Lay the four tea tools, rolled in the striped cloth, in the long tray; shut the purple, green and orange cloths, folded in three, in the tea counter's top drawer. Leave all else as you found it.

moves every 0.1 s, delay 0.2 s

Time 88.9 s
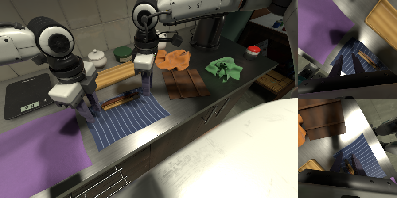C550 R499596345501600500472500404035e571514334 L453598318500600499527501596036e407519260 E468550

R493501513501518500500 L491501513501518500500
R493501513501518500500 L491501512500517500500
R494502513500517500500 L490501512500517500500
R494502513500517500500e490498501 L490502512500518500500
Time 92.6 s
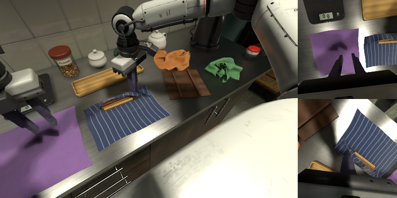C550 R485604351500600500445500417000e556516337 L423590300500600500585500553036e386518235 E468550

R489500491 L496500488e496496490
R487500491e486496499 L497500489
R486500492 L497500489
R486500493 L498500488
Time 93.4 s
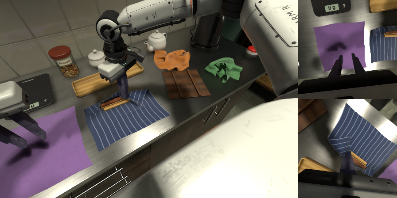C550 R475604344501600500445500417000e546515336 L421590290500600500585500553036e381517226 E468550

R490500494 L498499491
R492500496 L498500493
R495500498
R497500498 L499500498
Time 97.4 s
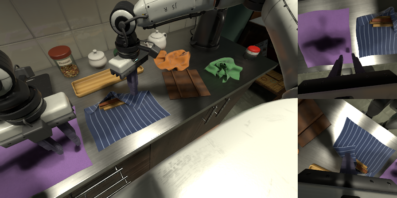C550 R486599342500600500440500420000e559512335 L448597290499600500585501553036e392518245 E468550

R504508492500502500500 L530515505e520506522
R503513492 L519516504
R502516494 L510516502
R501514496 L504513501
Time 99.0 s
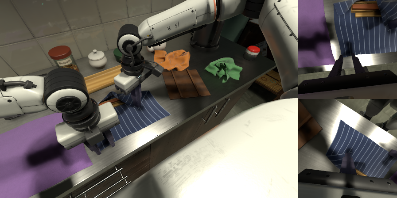C550 R489609337501600500439500420000e559515336 L465609293500600501585500553035e402523257 E468550

R508501506500488500500
R509501506500486500500
R509501507500485500500
R509501507500485500500
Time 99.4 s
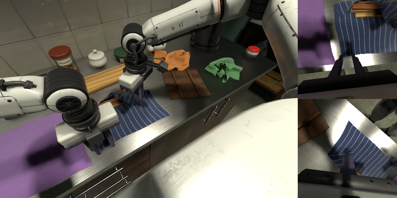C550 R492609339500600500454500411000e562516336 L465609293500600501585500553036e402523257 E468550

R509501508500485500500
R509501508500485500500
R509501508500485500500
R508501508500484499500
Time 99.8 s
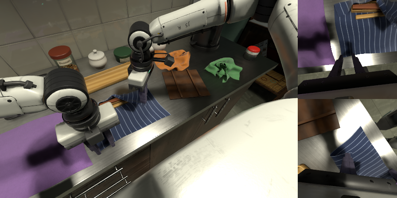C550 R496609342500600500476500403000e567518336 L465609293500600501585500553036e402523257 E468550

R508501509500484499500
R508501509500485500500
R507501508500488500500
R506501507500490500500
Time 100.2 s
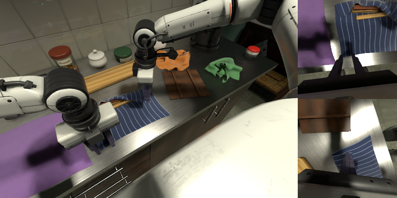C550 R499609345501600500499500400000e570519336 L465609293500600501585500553036e402523257 E468550

R504501505500493500500
R502501503500496500500
R501501501500498500500
hold
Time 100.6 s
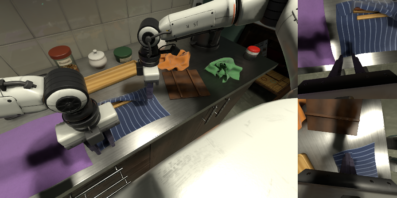C550 R501609347500600500511500401000e572520335 L465609293500600501585500553036e402523257 E468550

hold
L499501500
L499499500499499500500
L498493501499497500500
L498487502500496500500
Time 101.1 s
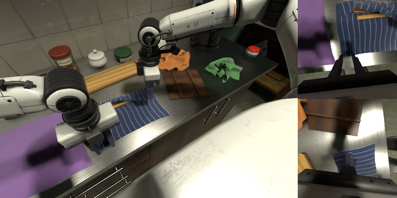C550 R501609347500600500512500401000e572520335 L465609293500600500585500553036e402523257 E468550

L497484505500494500500
L496484507500492500500
L494488511500488500500
L493492514500485500500e503492500
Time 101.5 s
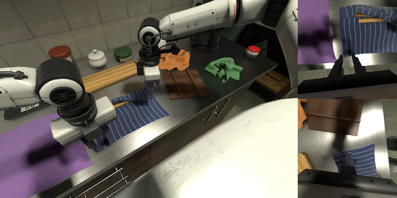C550 R501609347500600500511500401000e572520335 L464603294500600500581500559036e401520255 E468550

Re498498500 L493495516500483500500
L493497518500482500500
L492498519500482500500
L492499519500482501500
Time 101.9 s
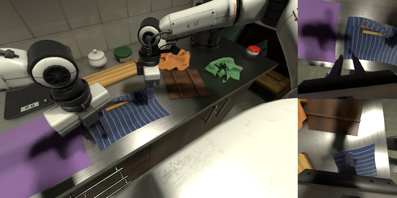C550 R501609347500600500511500401000e572519335 L461600301500600500565500576036e403518256 E468550

L492498519500483501500
L492498519500483500500
L492498519501482500500
L492498518501482500500
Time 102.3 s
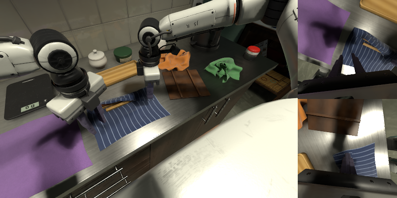C550 R501609347500600500511500401000e572519335 L457599309500600499542501591036e405519258 E468550

L492498518500483500500
L492498519500483500500
L492498520501482501500e509497505
L492497519501482501500
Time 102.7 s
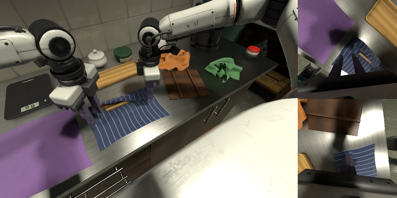C550 R501609347500600500511500401000e572519335 L454598317500600499516501599036e408520260 E468550

L492497519500482500500
L492498519500483500500
L493498518501484500500
L494498516501485500500
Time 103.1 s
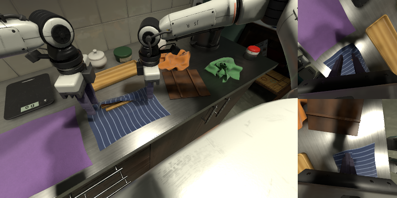C550 R501609347500600500511500401000e572519335 L450597326500600499488501599036e412520263 E468550

L495499513500487500500
L496499510500490500500
L497499507500494500500
L498500505500497501500
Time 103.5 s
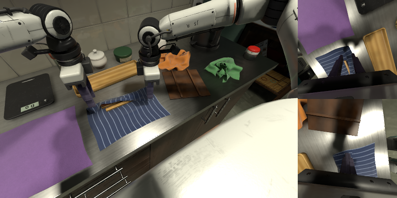C550 R501609347500600500511500401000e572519335 L448596332500600499467501595036e415521265 E468550

L499500503501498501500
hold
L499500500500500500500
hold
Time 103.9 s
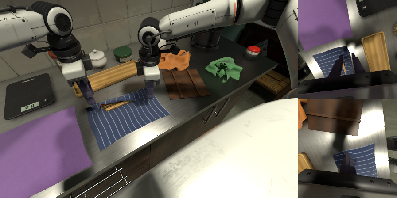C550 R501609347500600500511500401000e572519335 L447596334499600500463500593036e416521266 E468550

hold
R500499500500501500536 L501500498500502500500
R501498500500502500500 L502501495500504500500
R501494499500503500500 L504501490500508500500e493495495
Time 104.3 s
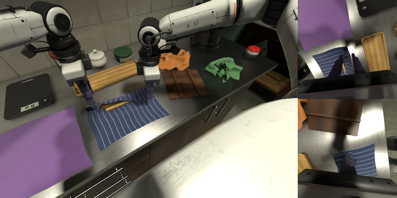C550 R501609347500600500511500401000e572519335 L447596333499600500463500593036e416521266 E468550

R501490498500504500500 L505502486500512500500e491493493
R501488496500506500500 L506503482500515500500
R502489495500507500500 L507503480500517500500
R504491494500510500500 L508503481500517499500
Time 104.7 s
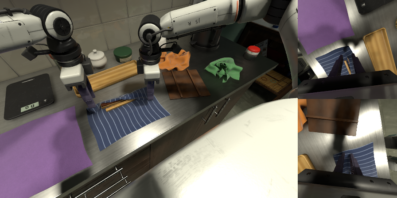C550 R502606346500600500506500400036e573518334 L449597328499600500477500597036e412519263 E468550

R505494492500513500500 L508503482499516499500
R506496491500515499500 L508504483499516500500
R507499489500517499500e505495497 L508504484500516500500
R508501488500518500500e506497497 L508503484500516500500
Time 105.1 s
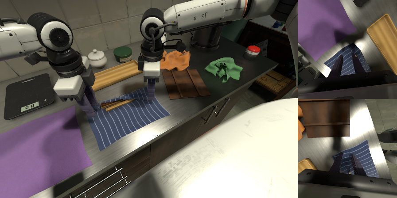C550 R504602343500600500489500401036e576516333 L452598320500600500502500600036e408519260 E468550

R507500488500518500500e508498497 L508503485499516500500
R508501488500517500500e508499497 L509503485499516500500
R508501488500517500500e508499497 L508503484500516500500
R507500488500518500500 L508503484500516500500
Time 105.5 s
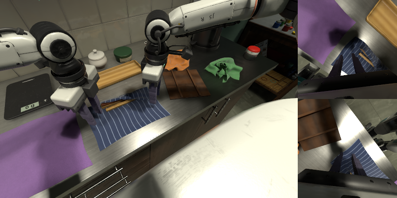C550 R507602338501600500463500407036e579515332 L456600313499600500527500596036e406519259 E468550

R507500488500518500500 L508503485499516500500
R508501488500517500500 L508504485499516500500
R508501488499517500500 L508503485500516500500e497498497
R508501488499518500500 L508503484500516499500e497499497
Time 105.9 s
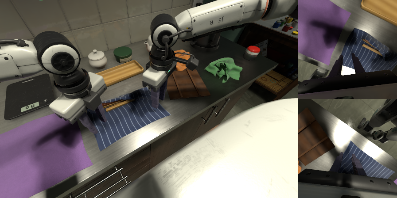C550 R510603333500600500439500421036e583515330 L459601307499600500550501587036e404520258 E468550

R507501488500518499500 L508503484500516500500e498500498
R507501488500518499500 L508503485499516500500e498502499
R507501489500517500500 L508503486499516500500e499502500
R507503490500515500500 L507505487500514500500e500500500
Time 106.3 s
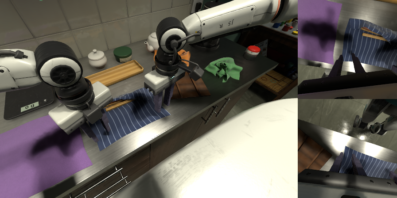C550 R513603327501600500420500440036e586515329 L463602300499600500569500572036e403519257 E468550

R505505491500512500500 L506507489500511500500
R503507494500507500500e503509501 L503508493500506500500
R503508496e503509501 L502509496
R502509498e501507501 L502509498
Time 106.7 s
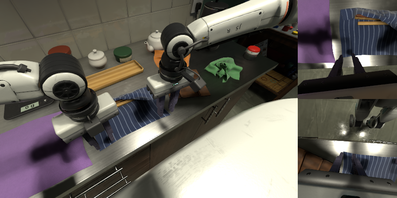C550 R516604323500600500409500458036e588517329 L466605294499600500582500557036e403520257 E468550

R501508498 L501508498
R501506499 L500506499
L500504499
R500502500
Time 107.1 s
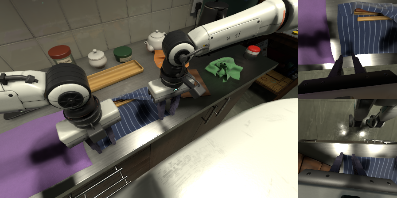C550 R517608322501600500409500458036e588519329 L466608293499600500582500557036e403522257 E468550

hold
hold
hold
R500499499
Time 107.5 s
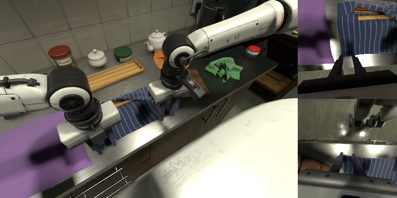C550 R517609322500600500409500458036e588519329 L466609293499600500582500557036e403522257 E468550

R499498499
R498499499
R497500499
R498501499
R498501499
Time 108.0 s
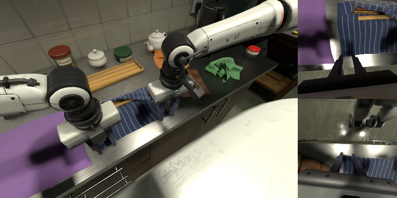C550 R516608322501600500409500458036e587519329 L466609293499600500582500557036e403522257 E468550

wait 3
L500501500
R500501500
R500502500 L500502500
hold
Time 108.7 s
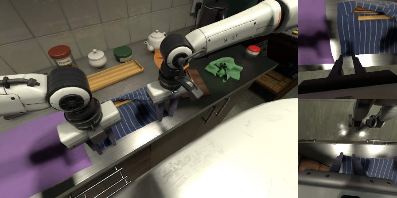C550 R516608321501600500409500458036e587519330 L466609293499600500582500557036e403522257 E468550

hold
hold
R500501500
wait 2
R500502500500500500497 L500502500499500500497
R498502499 L501502501
R497501499 L503502502
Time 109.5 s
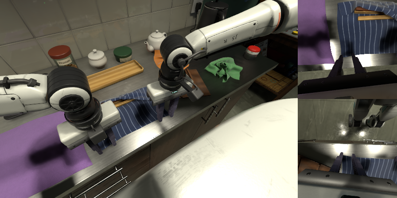C550 R516609322500600500409500458036e587519330 L466609293500600500582500557036e403522257 E468550

R497502499500500499497 L503502502
R497502499 L503502502
R497501499499500500497 L502502502500500500497
R497501499 L503502502
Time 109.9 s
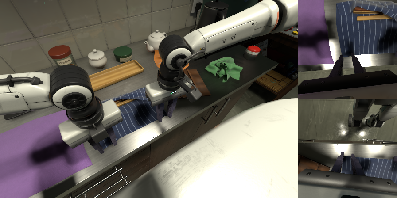C550 R514609321501600500409501458030e585519331 L467609294500600500582500557032e404522258 E468550

R498502499500500500497 L503502502500500500497
R497502499 L503502502
R497502499500500500497 L503503502500500500497
R497501499 L503502503
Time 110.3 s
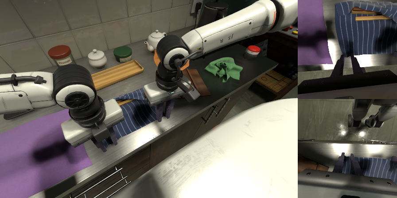C550 R513609321500600500409500458023e584519331 L468609295500600500582500557026e405522259 E468550

R497502499500500500497 L503503502499500500497
R498502499 L502502502
R499502499500500500497 L501502501500500500497
hold
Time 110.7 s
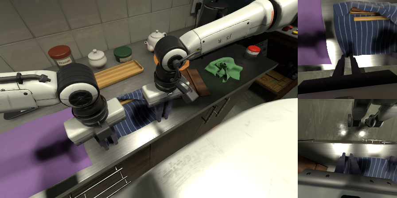C550 R512609320500600500409500458017e583519331 L469609295499600500582501557020e406523260 E468550

R500502500499500499497 L500503500500500500497
hold
R501502500500500500497 L500502500500500500497
hold
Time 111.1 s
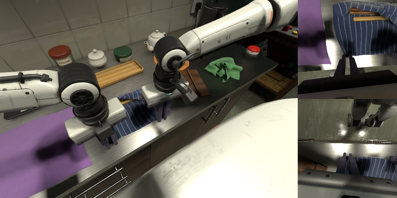C550 R512609320501600500409500458011e582518332 L469609296500600500582500557014e406523260 E468550

R501502500500500500497 L500502500499500500497
hold
hold
hold
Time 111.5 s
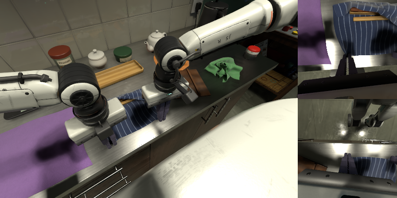C550 R512609320500600500409500458002e583519331 L469609296500600500582500557008e406523260 E468550

R500500501 L499501500
R500499501 L499500501
R499496502 L499497502
R498492503 L499493503
R497488504 L498489504500501500500
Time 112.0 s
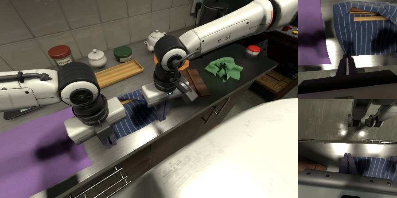C550 R512608320500600500409500458002e583518331 L469608296500600499582501557007e406523260 E468550

R497486505 L497486505
R496485507 L495485507
R494485510499501499500 L494485510
R492485512 L493484512
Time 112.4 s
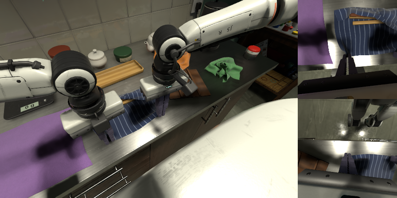C550 R510602322500600500409500458002e583516331 L468602298500600500582501557007e406520259 E468550

R491485514500500500500 L491484514
R491485515 L490485515
R490485516 L490485516e501493499
R490486517 L490486517e502494500
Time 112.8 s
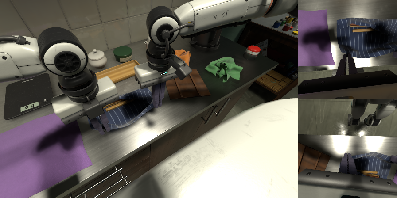C550 R507595328501600499409500459002e580514331 L464596304500600499582501557007e406518258 E468550

R489488517 L490488518e503495501
R489490518500499500500 L489491519501501500500
R488493519501498500500 L488493519
R488496520501498500500 L488495520500501500500
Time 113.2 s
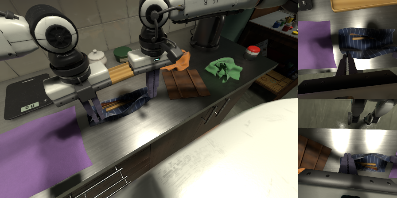C550 R502590336501600499409500458002e576512332 L459591312500600500583500556007e407517259 E468550

R487497520500498500500 L487497521500502500500
R487499521500498500500e485499503 L487499521
R487500521501497500500e485498502 L487500520501502500500
R488502520e486499502 L487502520
